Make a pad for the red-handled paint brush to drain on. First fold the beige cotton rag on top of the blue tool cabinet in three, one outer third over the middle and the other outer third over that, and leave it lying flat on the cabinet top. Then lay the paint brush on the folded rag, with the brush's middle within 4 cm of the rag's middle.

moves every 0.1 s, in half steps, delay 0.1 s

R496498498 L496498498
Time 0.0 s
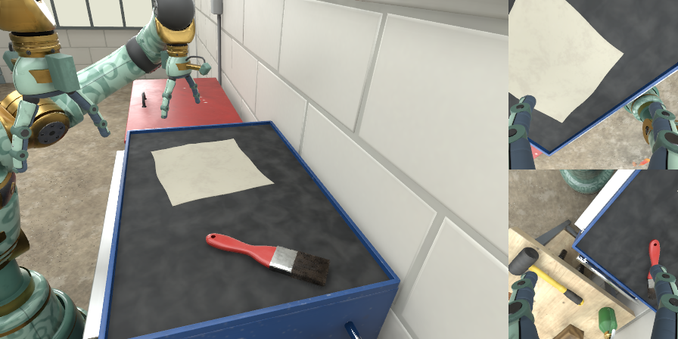C532 R451545325500600500549500587083t500451596i500549597e394519303 L468559396500600500451500413083t500550596i500451597e437545443

L498500498
R496500500 L500504498496502498500
R496500500 L504510494492506494500
L508518490488510493500
L511526485481514489500
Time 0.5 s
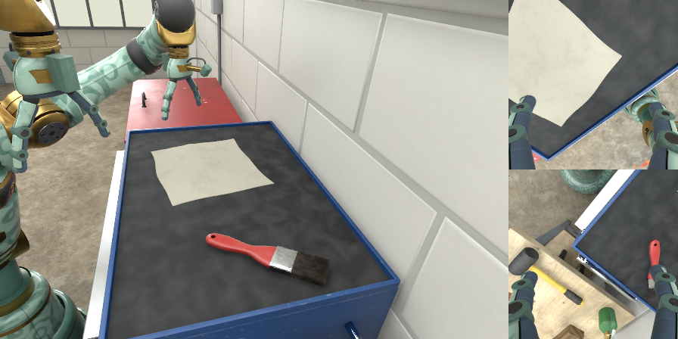C532 R451545325500600500549500587083t500451596i500549597e394519303 L469560395502600497449498414083t500550596i500451597e437546443

L515532483475516485500
L519536483473520479500
L521536483469522471500
L521534483466522466500
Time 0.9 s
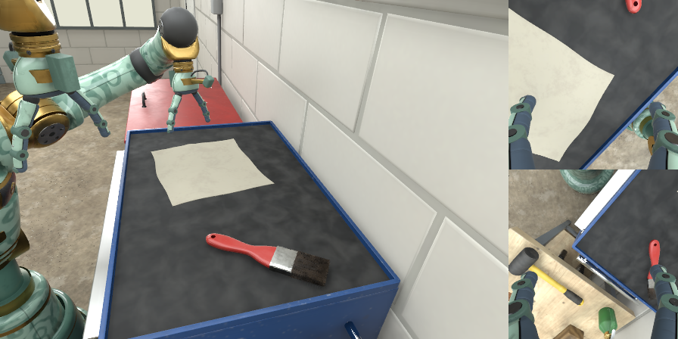C532 R451545325500600500549500587083t500451596i500549597e394519303 L473567392511597480439490422083t500550596i500451597e436554447

L521528487466522460500
L520522493466520450500
L516512501469518439500e450566534
L511498514475516431500e430550537
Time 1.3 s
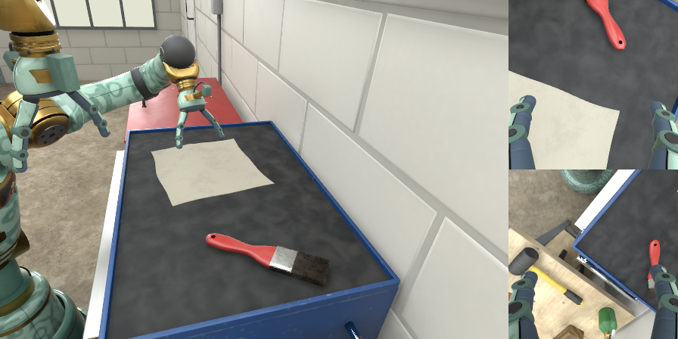C532 R451545325500600500549500587083t500450596i500549597e394519303 L479573389533582453424493435083t500550596i500451597e430568453

L505484526484512421500e420542534
L500468534496508410500e413536530
L492450540509506399500e409522524
L482432543527504389500e409504518
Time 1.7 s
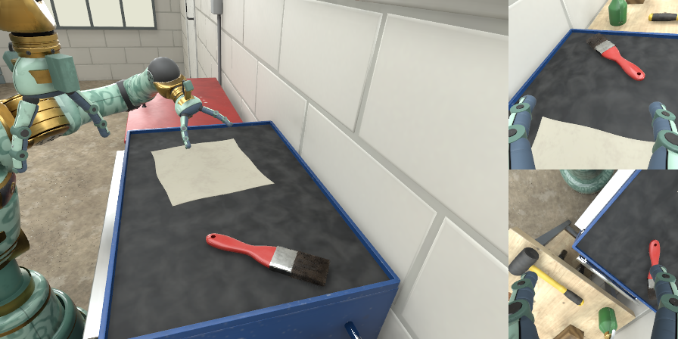C532 R451545325500600500549500587083t500450596i500549597e394519303 L481570394566546440425531442083t500550596i500451597e413578460

L472416537544502376500e416494512
L461408522564502367500e432484507
L452412502578504366500e452480504
L445428485588506370500
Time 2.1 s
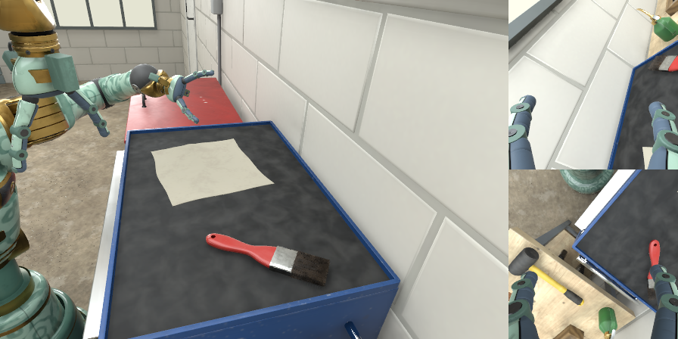C532 R451545325500600500549500587083t500450596i500549597e394519303 L476553402582494443483592466083t500550596i500451597e395577463

L438450469592508375500
L432480459594512381500e488480501
L428510453597518385500e488482501
L430542457601524393500e488478501
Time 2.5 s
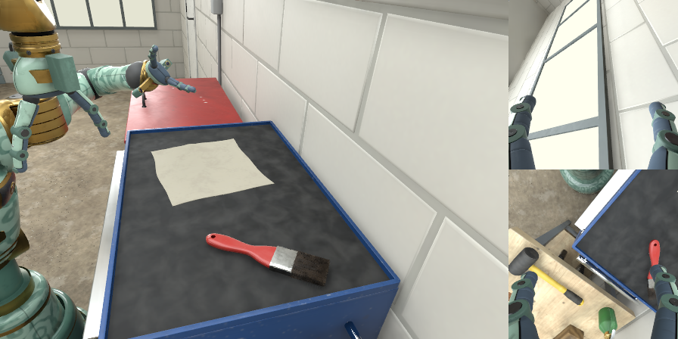C532 R451545325500600500549500587083t500450596i500549597e394519303 L463542396558470424568569524083t500550596i500451597e389572464

L436566467601530401500
L443586485602536411500
L452598504600540421500e492472498
L461604524597542431500e492478498
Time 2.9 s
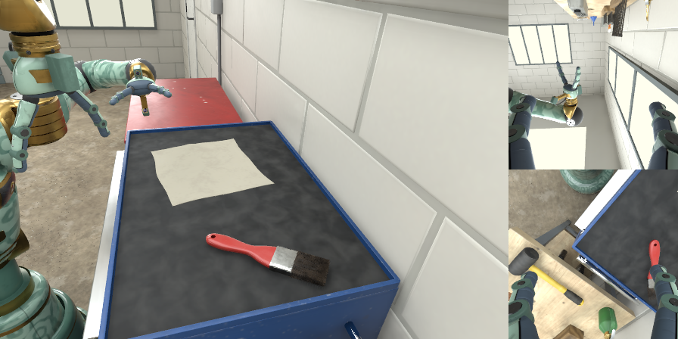C532 R451545325500600500549500587083t500450596i500549597e394519303 L450556389526506404595481524083t500550596i500451597e386566464

L470600543595542443500e496476496
L477590561592542456500e494480498
L484578575586542466500e496480498
L488564581581540476500e500478498
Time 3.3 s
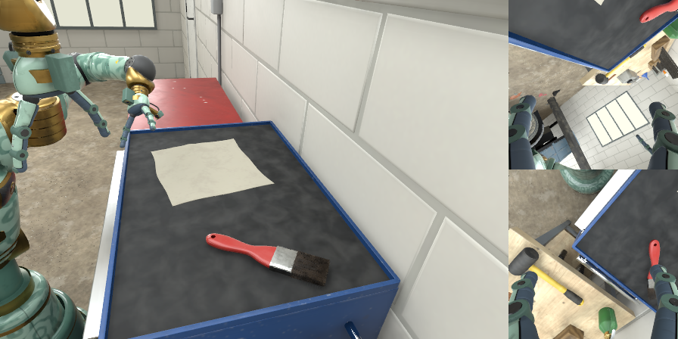C532 R451545325500600500549500587083t500450596i500549597e394519303 L443578398512562423576444466083t500550596i500451597e384561463

L490548583575534482500e500478496
L490532581568530489500e500482496
L492520574560526495500e502484498
L493512566550520498500e500486498
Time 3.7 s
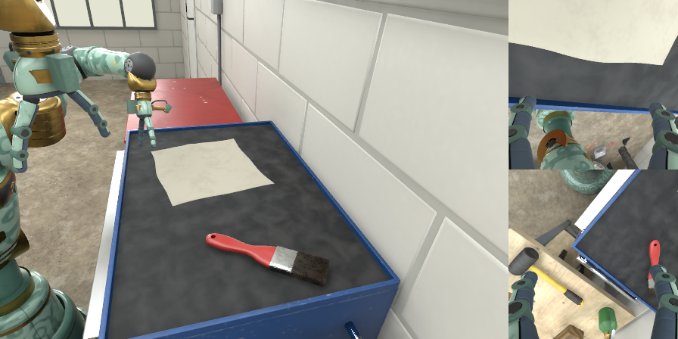C532 R451545325500600500549500587083t500450596i500549597e394519304 L441590417507593465554467422083t500550596i500451597e383557462

L493504556540516500500e500490498
L494500544532512500500e500492498
L495498530524508501500e500494500
L495496518514504501500
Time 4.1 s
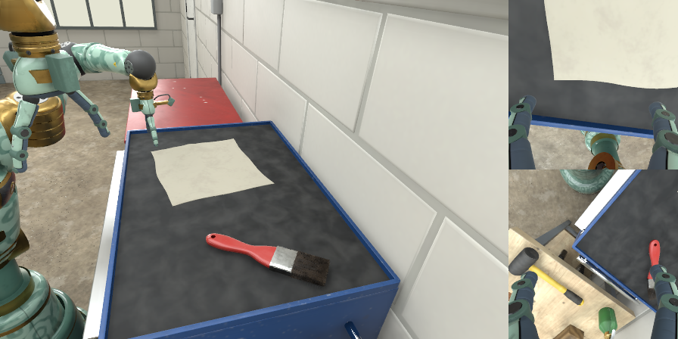C532 R451545325500600500549500587083t500450596i500549597e394519303 L440592430505600495543494410083t500550596i500451597e383555462

L496498508506502500500
hold
hold
hold
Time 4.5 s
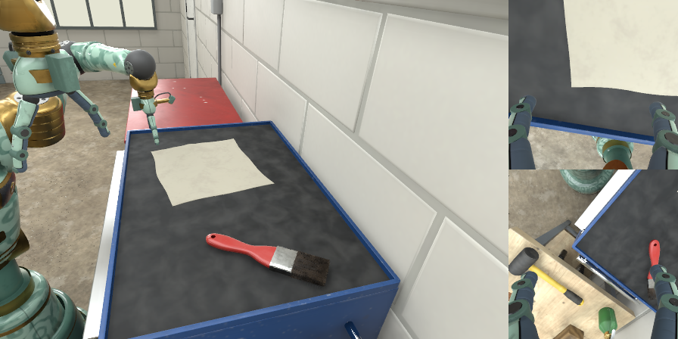C532 R451545325500600500549500587083t500450596i500549597e394519304 L440592433505600502541500409083t500550596i500451597e383554462

hold
L496498498
L494496496
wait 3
R494498496 L498500500t500494500i500508500
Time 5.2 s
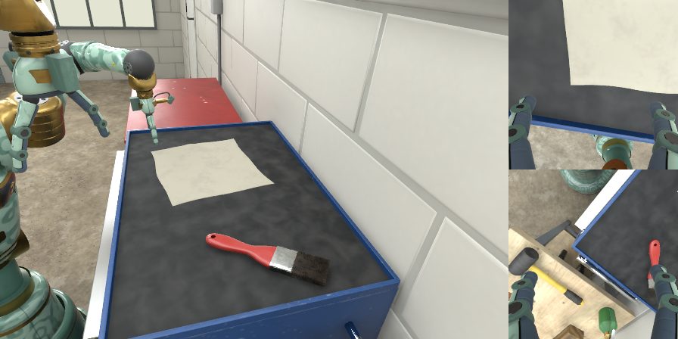C532 R451545325500600500549500587083t500450596i500549597e394519304 L440592432505600502541500409083t500550596i500451597e382554462

R492498492 L498502500t500488500i500512500
R489498484 L498504500t500488500i500511500
R487500479 L498508502t500490500i500510500
R483500475 L498508502t500493500i500511500
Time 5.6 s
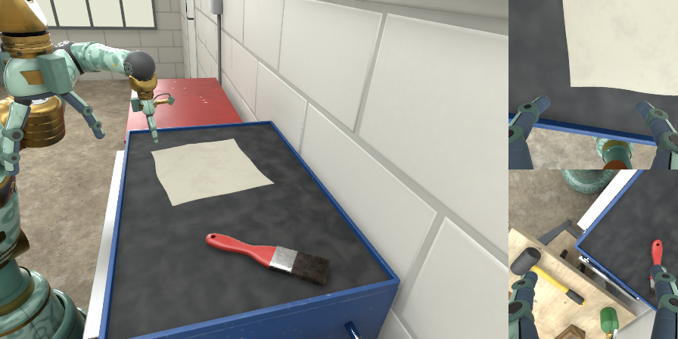C532 R450545322500600500549500587083t500450596i500549597e393519302 L440593433505600502541500409064t500538597i500462597e382554462

R481498471 L498508502i500511500
R480498469 L498508502t500495500i500511500
R478500467 L498508502t500495500i500511500
R478498467e479496477 L500508500t500493500i500505500
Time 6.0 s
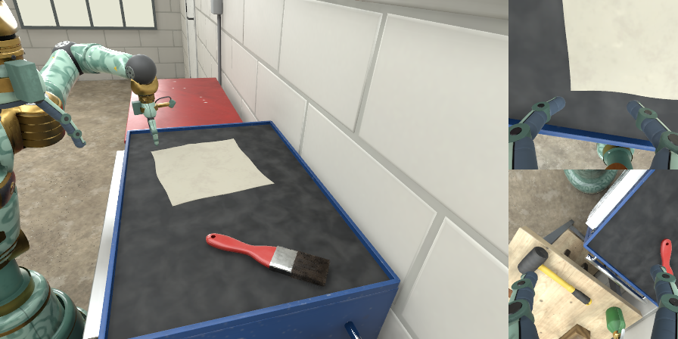C532 R447545316500600500549500587083t500450596i500549597e390518297 L440595433505600502541500409045t500531597i500475597e382555462

R478498467e477496479 L500510500t500492500i500506500
R478498469e479498479 L498510502t500492500
R480500469e483502481 L498508502
R483500473 L498508502t500498499i500503499
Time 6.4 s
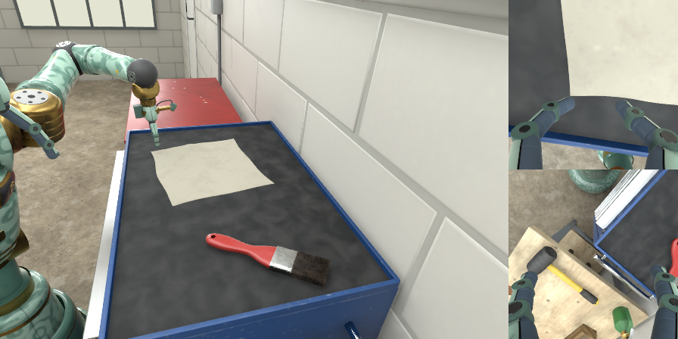C532 R443545309500600500549500587083t500450596i500549597e385518292 L441597434505600502541500409030t500522597i500481597e382555462

R485498479 L500508502t500493498i500510497
R487498485 L500508502t500498500i500500499
R491498488 L498508502i500498500
R494498494 L498508502
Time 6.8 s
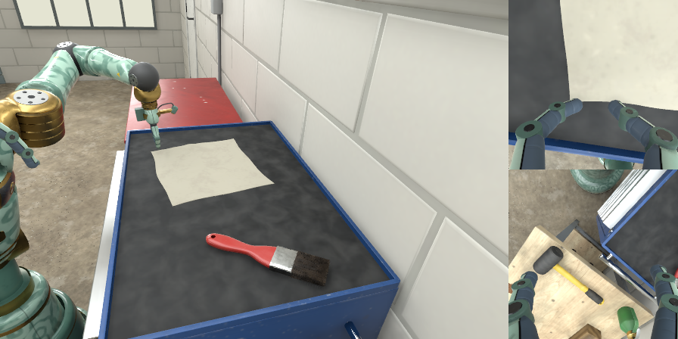C532 R440545305500600500549500587083t500450596i500549597e382518288 L441599434505600502541500409021t500517596i500486596e383555462

L500508502
L500510502
L498510500
L498510500
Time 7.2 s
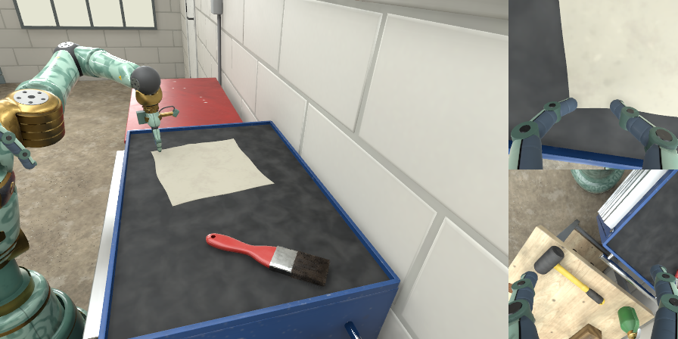C532 R440545305500600500549500587083t500450596i500549597e382518288 L442602435505600502541500409025t500518597i500483596e383555462

L498512500
L498516500
L496520500
L498518500
